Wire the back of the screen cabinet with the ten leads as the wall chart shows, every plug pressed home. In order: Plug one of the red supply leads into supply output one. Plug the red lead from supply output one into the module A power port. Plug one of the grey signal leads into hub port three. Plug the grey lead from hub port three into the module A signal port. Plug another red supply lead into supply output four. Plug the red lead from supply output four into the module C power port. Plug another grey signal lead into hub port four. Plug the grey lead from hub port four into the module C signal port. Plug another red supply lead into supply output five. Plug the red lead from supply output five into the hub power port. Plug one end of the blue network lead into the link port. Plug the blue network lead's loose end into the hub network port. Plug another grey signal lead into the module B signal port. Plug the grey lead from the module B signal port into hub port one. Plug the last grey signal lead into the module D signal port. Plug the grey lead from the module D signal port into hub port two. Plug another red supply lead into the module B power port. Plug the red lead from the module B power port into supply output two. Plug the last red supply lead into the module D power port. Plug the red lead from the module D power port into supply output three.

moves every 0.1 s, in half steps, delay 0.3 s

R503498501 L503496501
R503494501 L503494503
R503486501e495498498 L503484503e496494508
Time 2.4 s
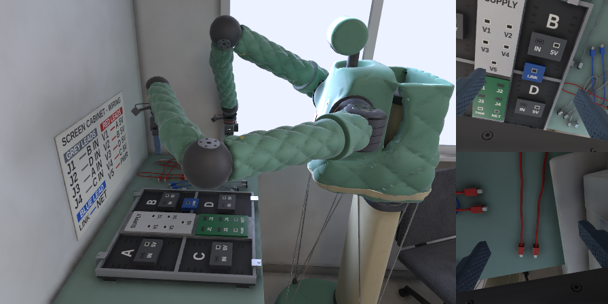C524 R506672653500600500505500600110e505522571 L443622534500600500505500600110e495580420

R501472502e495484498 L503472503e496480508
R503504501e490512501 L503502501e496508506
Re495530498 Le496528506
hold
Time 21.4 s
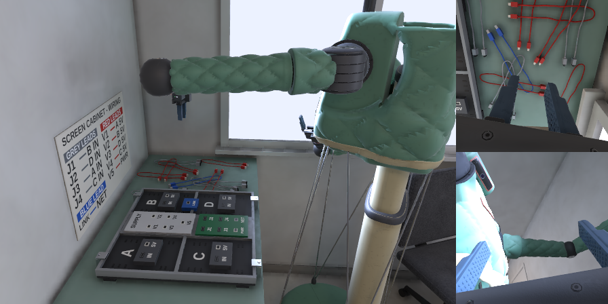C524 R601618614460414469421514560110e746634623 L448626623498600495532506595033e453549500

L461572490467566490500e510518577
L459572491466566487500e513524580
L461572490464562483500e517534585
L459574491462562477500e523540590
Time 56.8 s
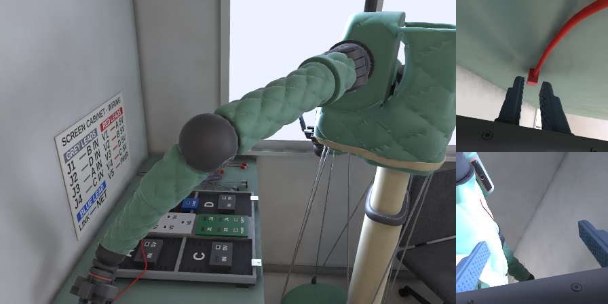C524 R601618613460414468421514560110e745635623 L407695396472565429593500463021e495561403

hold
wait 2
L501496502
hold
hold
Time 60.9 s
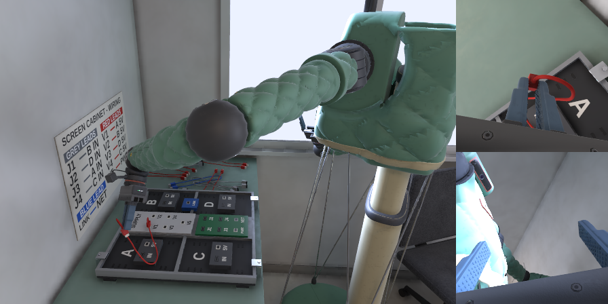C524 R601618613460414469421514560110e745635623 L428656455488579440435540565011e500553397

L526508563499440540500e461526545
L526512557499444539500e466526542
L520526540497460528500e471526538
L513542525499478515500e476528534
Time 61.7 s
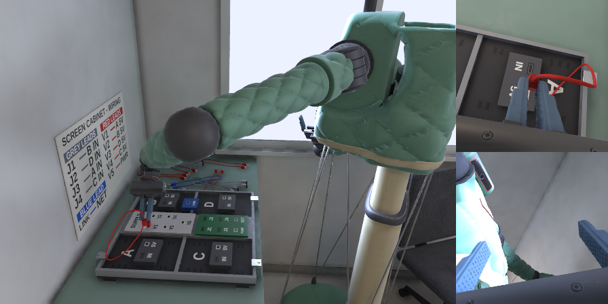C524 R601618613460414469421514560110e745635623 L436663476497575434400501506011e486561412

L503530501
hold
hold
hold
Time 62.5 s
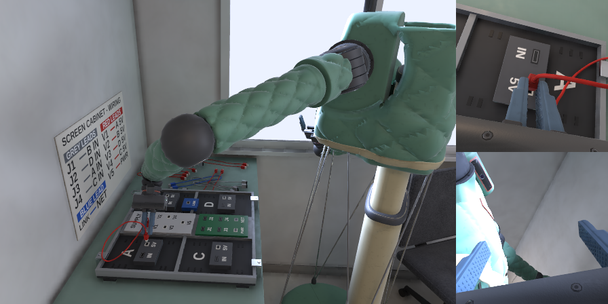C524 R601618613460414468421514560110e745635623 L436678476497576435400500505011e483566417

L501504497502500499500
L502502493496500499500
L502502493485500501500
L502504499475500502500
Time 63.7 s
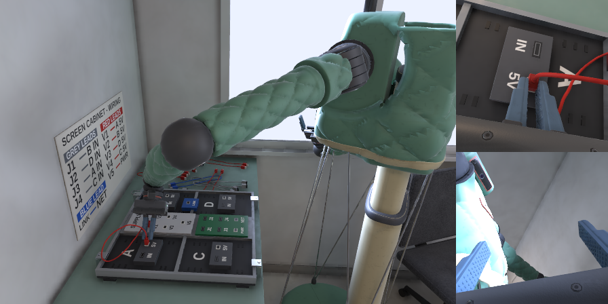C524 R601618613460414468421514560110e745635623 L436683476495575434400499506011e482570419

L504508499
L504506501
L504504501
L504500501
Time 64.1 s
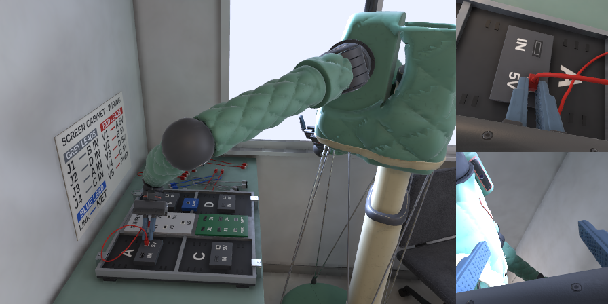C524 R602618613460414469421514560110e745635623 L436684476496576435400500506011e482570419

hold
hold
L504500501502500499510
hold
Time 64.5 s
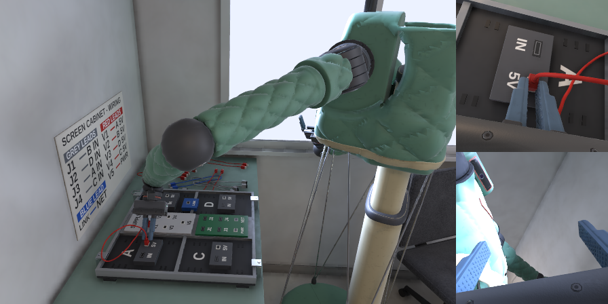C524 R601618613460414468421514560110e745635623 L436684476496576435400500506011e482570419

hold
hold
L502494499501500502500
hold
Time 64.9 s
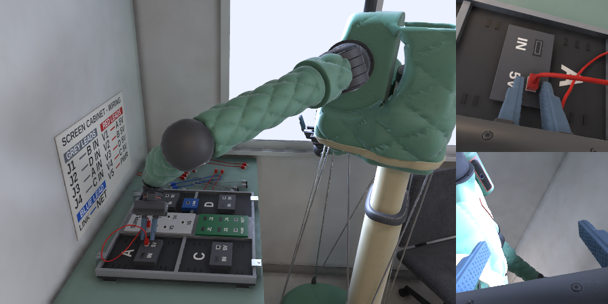C524 R601618613460414468421514560110e745635623 L436684476496576435400500506021e483570419

hold
hold
hold
L503480516e491492510
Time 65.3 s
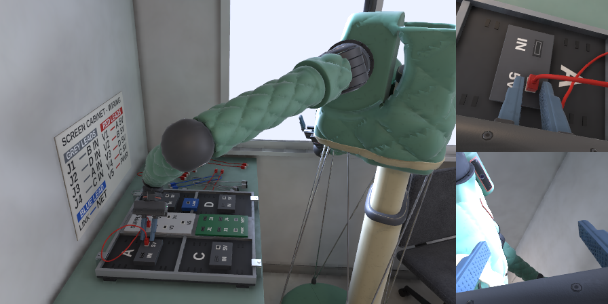C524 R601617613460414468421514560110e745635623 L436684476496576436400499506021e483570419

L505464528
L506448540
L507442544
L504436547
L504432549
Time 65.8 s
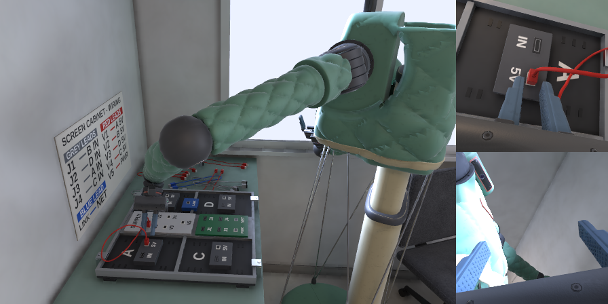C524 R601617613460414469421514560110e745635623 L436680480496576436400499506021e482568419

L506424559504504499500e484480516
L507420576508508499500e482480521
L508438601518518498500e479486526
L509464624528526495500e476500536
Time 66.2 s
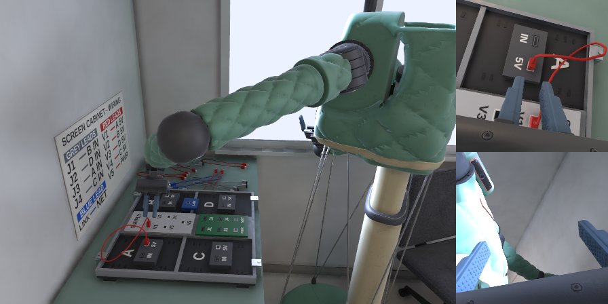C524 R601618613460414468421514560110e745635623 L437667489495577436400499506021e480566421

L509478636533532493500e474502541
L513480640533534493500e475506543
L511480636533532491500e474508547
L513482635533532486500e474506547
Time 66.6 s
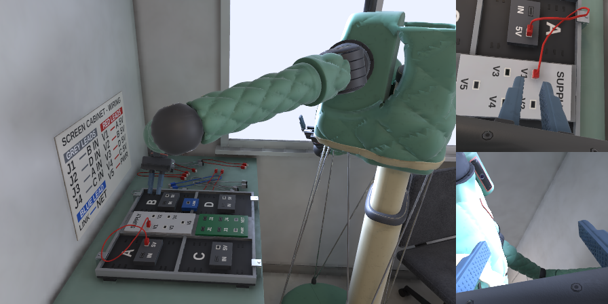C524 R601618613460414469421514560110e745635623 L438657511489585449402500521021e476563426

L514482637533532484500e472508554
L516486638533534484500e474514558
L516492638532534482500e474520564
L516494636529532481512e474524571
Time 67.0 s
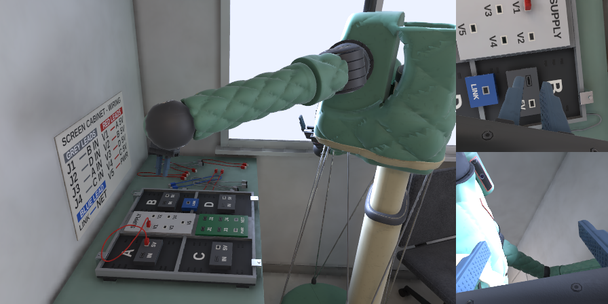C524 R601618613460414469421514560110e745635623 L439653539487596473410500543021e471564435

L518500638529534479500e474528577
L520504637528534477500e476530583
L520510637527534474500e478536590
L520514637524534472500e481542598
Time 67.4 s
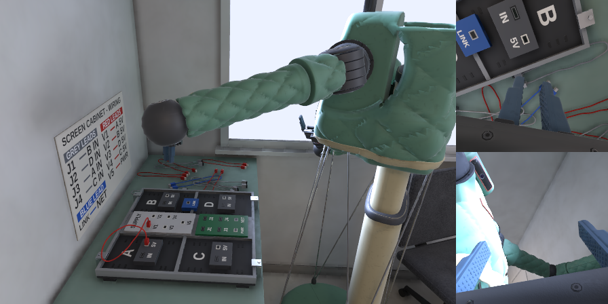C524 R601618613460414469422514560110e745635623 L442652568496600496422500563031e466567447

L521520633522532473500e486550605
L521524628522532471500e490552611
L521526628519532470500
L520530624517532471500
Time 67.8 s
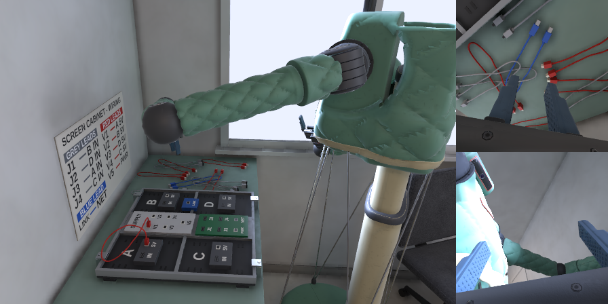C524 R601618613460414469422515560110e746634623 L446654596516598512440500580033e461574465

L523534626517534469500
L521534620515532469500
L522532617511530471500e528548666
L520532614508530470500e540538677
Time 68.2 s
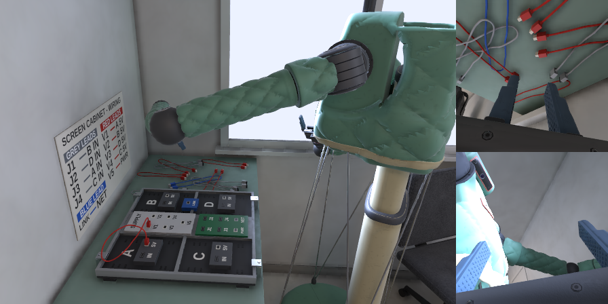C524 R601618614460414469422515560110e746634623 L450660622540590518460500591033e460584489

L517530604507530472500
L514532588506526475500
L512534559502518482500
L509542526
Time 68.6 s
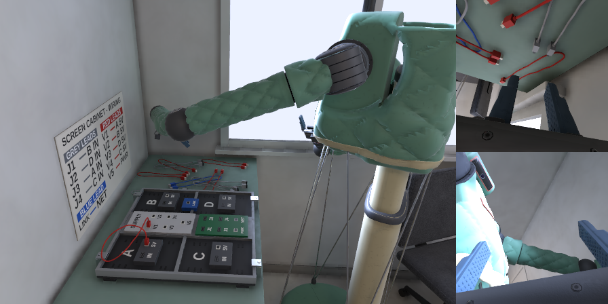C524 R601618614460414469422515560110e746634623 L453668646563577513481500598033e465594521

L503534501
hold
hold
hold
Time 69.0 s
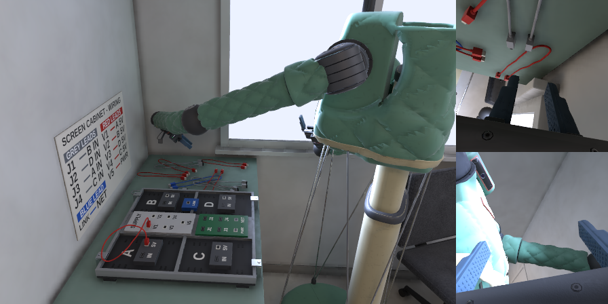C524 R602618614460414469421515560110e746634623 L455676657572570507491500600033e475599547

L502498499
hold
hold
L500498494
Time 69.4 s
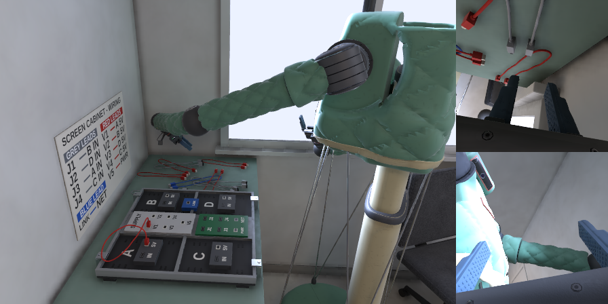C524 R602618614460414469422514560110e746634622 L455677657571570507491499600033e476600548

hold
hold
hold
hold
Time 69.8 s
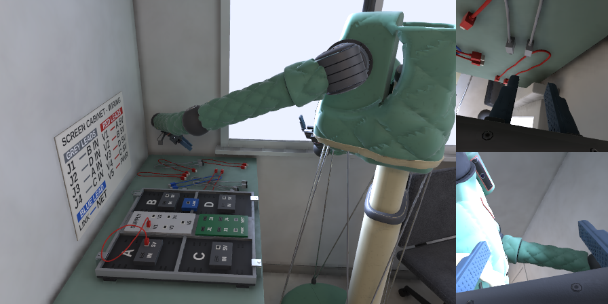C524 R602618614460414469421514560110e746634623 L455677657571570507491500600033e476600548

L515516495500500500488
L529534492
L541554490e518528504
L543556489e519528506
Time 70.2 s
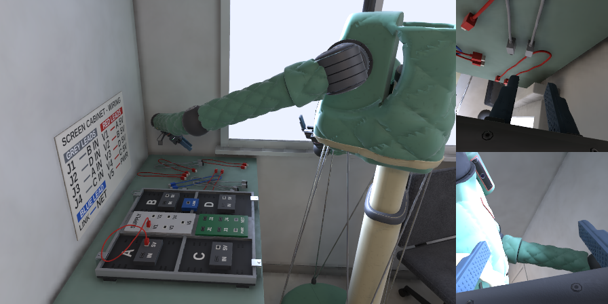C524 R602618614460414469421514560110e746634623 L455677657571570507491499600033e476600548

L535552490e521526512
L523542494
L514534497
L510530499
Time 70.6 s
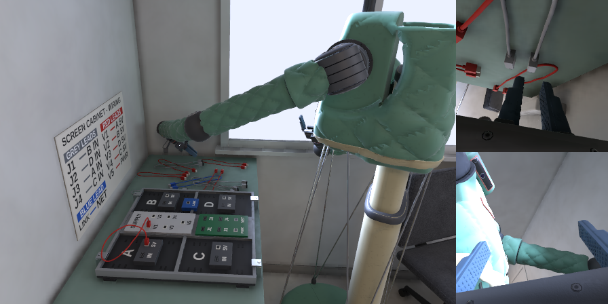C524 R602618614460414469421514560110e746634623 L462687656571570507491500600021e478605546

L503518497
hold
hold
L503496497
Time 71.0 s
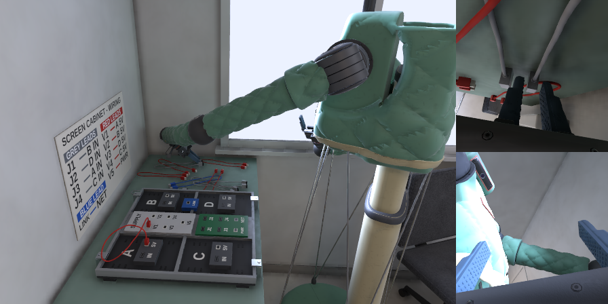C524 R602618614460414469421515560110e746634623 L465696656571570507491500600021e481609548

L503496497500500500479
hold
hold
hold
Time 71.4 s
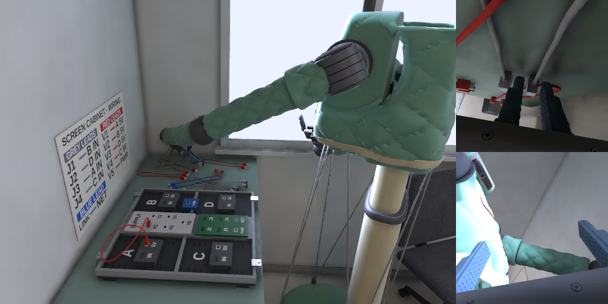C524 R602618614460414469421514560110e746634623 L465696655571570507491500600021e481610548

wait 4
L501496496
hold
hold
hold
L503474497
L501450496
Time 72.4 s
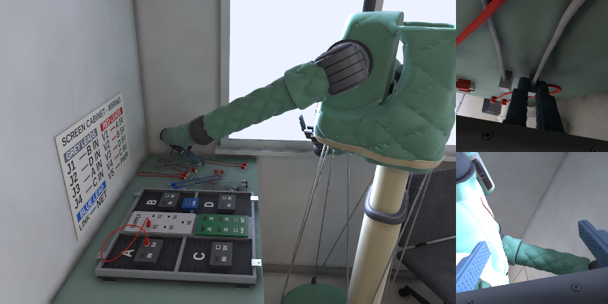C524 R602618614460414469421514560110e746634623 L465696655571570507491500600011e481610548

L495430493501500502500
L489424487499500504500e471466478
L472414476499500509500e460452465
L458412466498500513500e458446459
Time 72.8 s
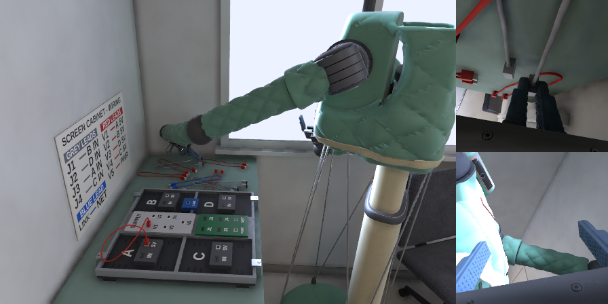C524 R602618614460414469421514560110e746634623 L465690655571570507491500600011e479609545

L449410458500500517500e458446453
L444406454498500520500e460440452
L445410451498500520500e463440456
L443406452498500520500
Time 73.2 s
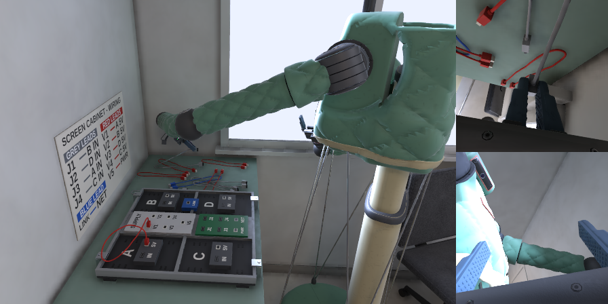C524 R602618614460414469421514560110e746634623 L460676651566575506491500600011e471600535

L443406452498500520500
L446406455498500518500
L452404460498502520500e477436470
L456398465498500520500e479432469
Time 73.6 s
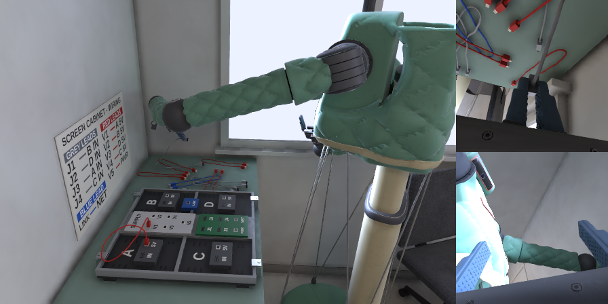C524 R602618614460414469421514560110e746634623 L447656641553584505491499600011e463587523

L461396467496500520500e481434477
L470400474498500518500e486442484
L476394481498500520500e487438488
L482396485498500520500e490442491
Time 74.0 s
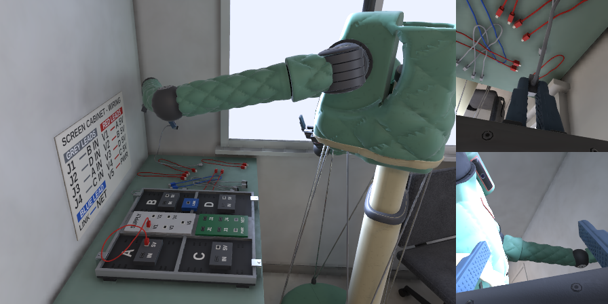C524 R601618614460414469421514560110e746634623 L437636634541591504491499600011e457573513

L488394489498500520500e492438494
L492392494498500518500e493438505
L497394497498500518500e496442506
L496394495498500518500e496442508
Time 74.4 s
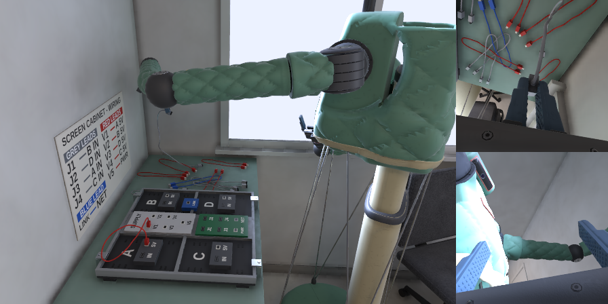C524 R601618614460414469421514560110e746634623 L432615630528596503491500600011e455561508

L496396489498500518500e499440496
L497406480498500518500
L501424460
L502452440
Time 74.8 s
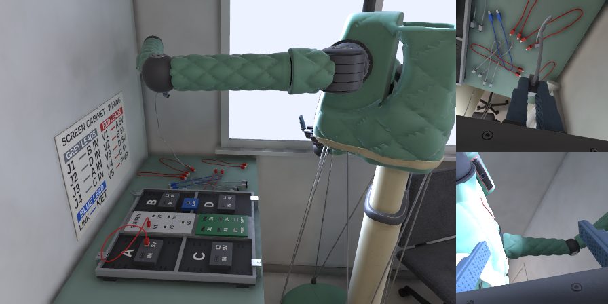C524 R601618614460414469421514560110e746634623 L431594629516599501491500600011e453548506

L501464430
L502464432
L502460440e502484457
L504454446e504480456
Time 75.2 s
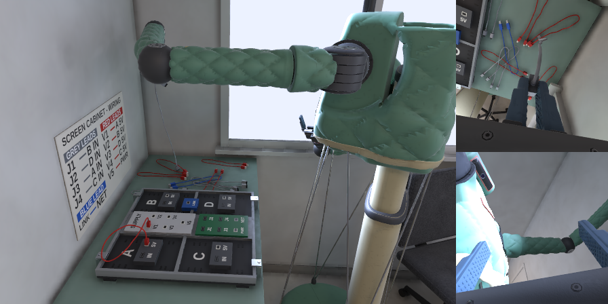C524 R602618614460414469421514560110e746634623 L431581621509600501491500600011e453539499

L504450452
L505450454
L505450458
L504458463
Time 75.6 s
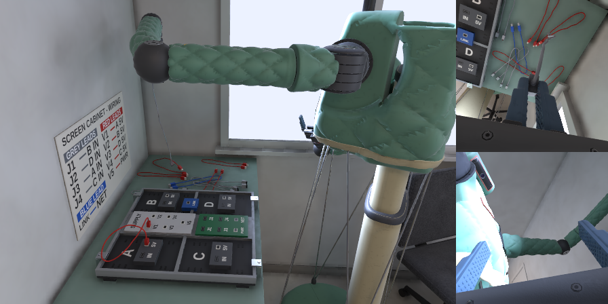C524 R601618613460414469422514560110e746634623 L431573609509600501491500600011e454536488

L503474478
L501488491
hold
hold
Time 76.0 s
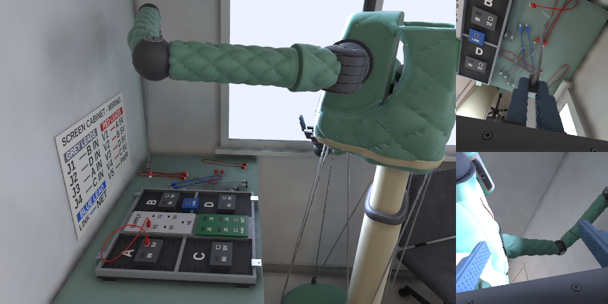C524 R601618613460414469421514560110e746634623 L431564601510600501491500600011e455533480

hold
hold
L506496500
hold
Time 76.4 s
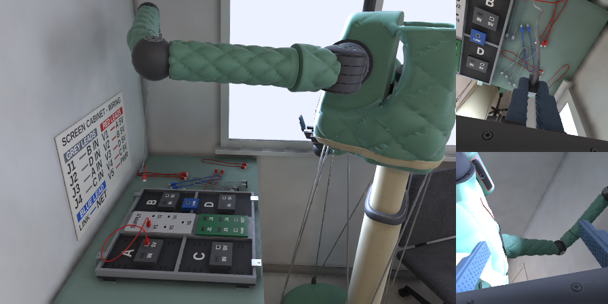C524 R601618614460414469421515560110e746634623 L431564601510600501491500600011e455533480

L504496501
hold
hold
hold
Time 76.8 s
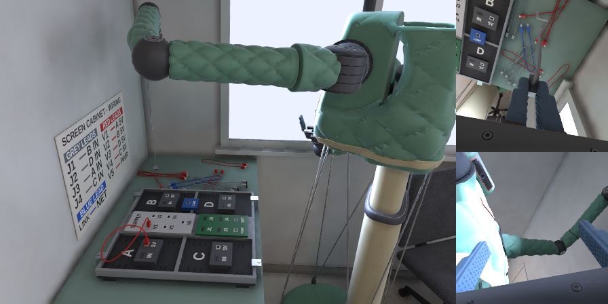C524 R601618613460414469421514560110e746634623 L431564601510600501491500600011e455533480

hold
hold
hold
hold
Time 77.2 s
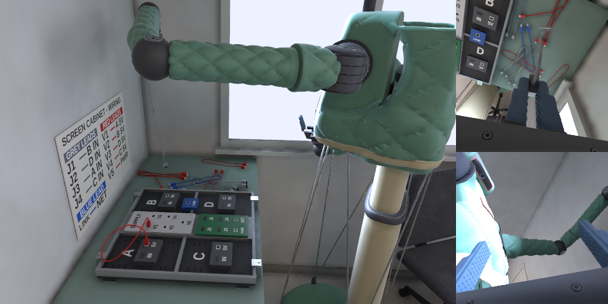C524 R601618614460414469421514560110e746634623 L431564601510600501491500600011e455532480

hold
hold
hold
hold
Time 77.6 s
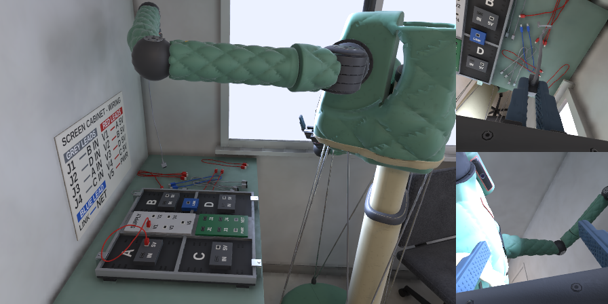C524 R601618613460414469421514560110e746634623 L431564601510600501491500600011e455532480

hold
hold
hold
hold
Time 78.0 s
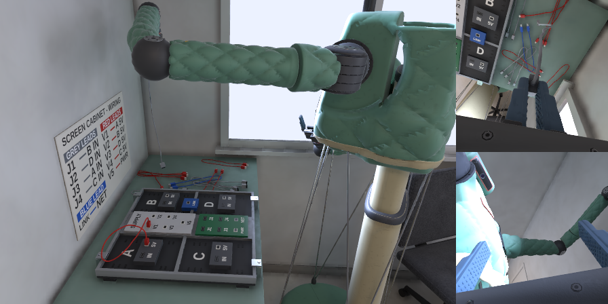C524 R601618613460414469421514560110e746634623 L431564601510600501491500600011e455532480

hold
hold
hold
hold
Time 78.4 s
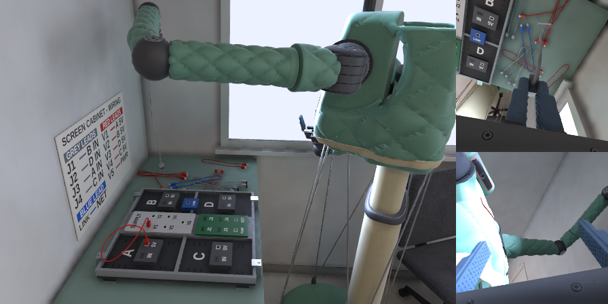C524 R601618613460414469421514560110e746634623 L431564601510600501491500600011e455532480

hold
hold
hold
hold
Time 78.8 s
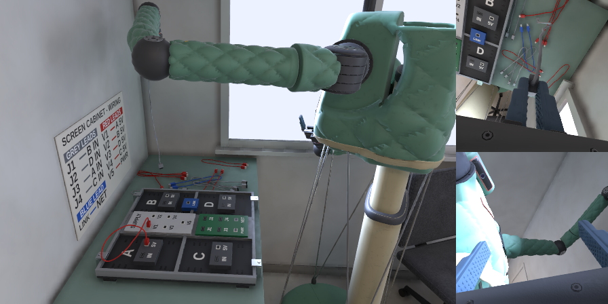C524 R601618613460414469421514560110e746634623 L431564601510600501491500600011e455532480

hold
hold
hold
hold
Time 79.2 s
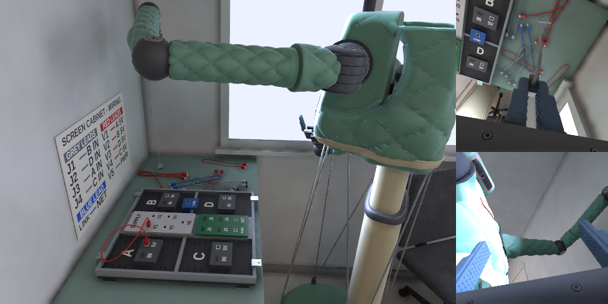C524 R601618613460414469421514560110e746634623 L431564601510600501491500600011e455532480

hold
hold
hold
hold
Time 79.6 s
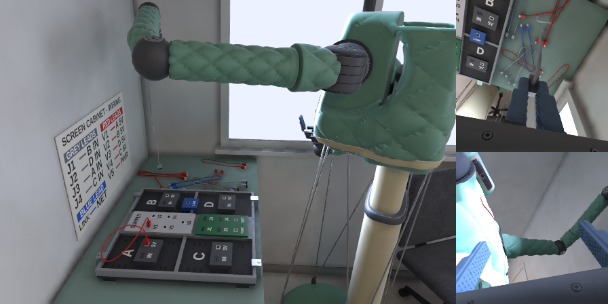C524 R601618613460414469421514560110e746634623 L431564601510600501491500600011e455532480

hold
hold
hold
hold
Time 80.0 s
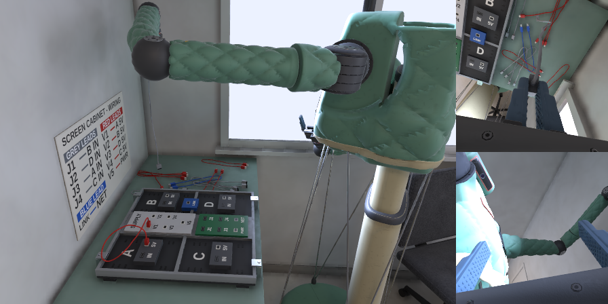C524 R601618613460414469421514560110e746634623 L431564601510600501491500600011e455532480

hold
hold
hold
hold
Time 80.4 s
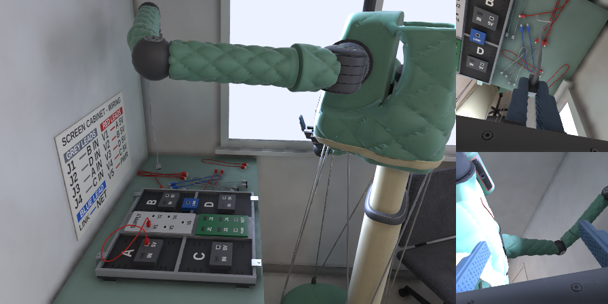C524 R601618613460414469421514560110e746634623 L431564601510600501491500600011e455532480

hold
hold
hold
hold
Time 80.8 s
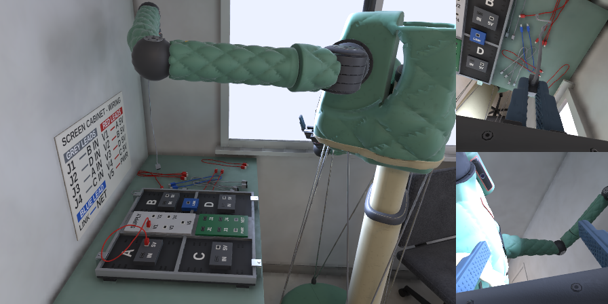C524 R601618613460414469421514560110e746634623 L431564601510600501491500600011e455532480

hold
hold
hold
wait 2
L504482494503500501500
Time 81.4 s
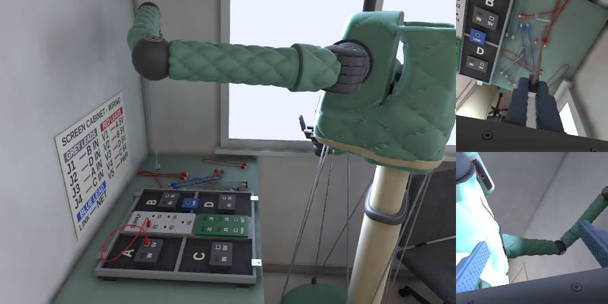C524 R601618613460414469421514560110e746634623 L431564601510600501491500600011e455532480

L507466489505500502500
L510458480506498504500
L513458470505498502500e506482475
L515460459505500502500
L518460449505500502500
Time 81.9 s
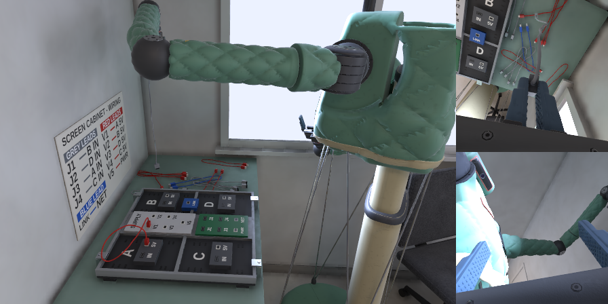C524 R601618614460414469421515560110e746634623 L432561600509600502491499600011e455532478

L523462437506500504500
L524462428506498504500
L527462419506498504500
L532462408506496504500
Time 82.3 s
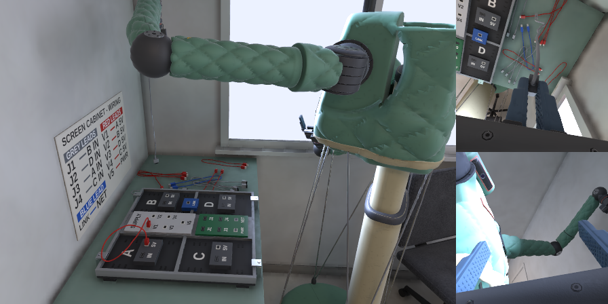C524 R601618613460414469421514560110e746634623 L434553592507600506490495599011e457529469

L536464396506496504500
L539468387504494505500e545500393
L543480379503492503500e554504388
L545494374503490501500e563514383
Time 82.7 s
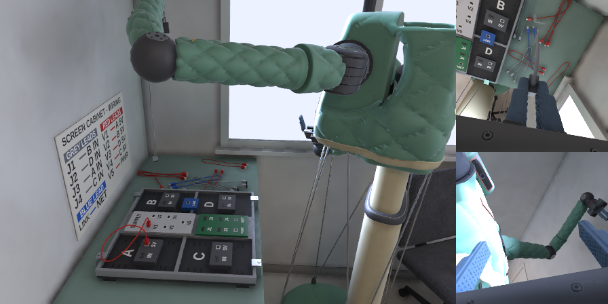C524 R601618613460414468421514560110e746634623 L439546576503599511489490599011e462528452

L546502370502488499500e571522382
L547502367504484499500e584520377
L546502372503482497500
L546500370505480496500
